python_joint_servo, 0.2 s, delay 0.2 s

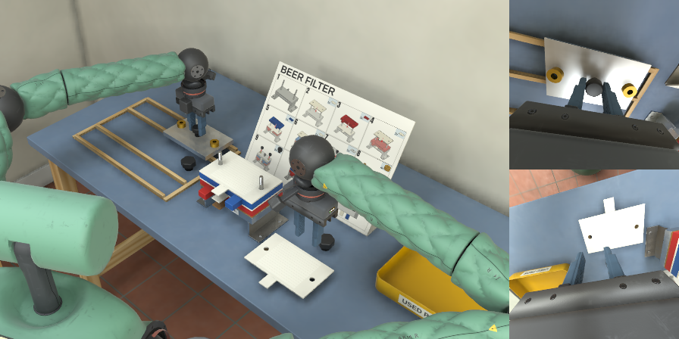R joints 116 70 -98 135 -72 96 -90, 519 -305 153, 0 0 -100, 42 91 0, 36. L joints 100 28 -100 76 100 -86 22, 938 130 54, 0 0 -100, -42 -91 0, 29. Torso joints 464. Camera -460 -528 1145, 73 26 -63, 32 -95 -1
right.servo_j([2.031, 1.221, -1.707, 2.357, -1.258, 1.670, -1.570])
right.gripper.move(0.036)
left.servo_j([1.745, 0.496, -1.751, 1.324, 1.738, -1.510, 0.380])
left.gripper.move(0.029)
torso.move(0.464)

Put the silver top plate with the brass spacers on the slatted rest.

right.servo_j([2.030, 1.220, -1.708, 2.356, -1.259, 1.670, -1.571])
left.servo_j([1.744, 0.494, -1.751, 1.321, 1.739, -1.511, 0.379])
left.gripper.move(0.041)
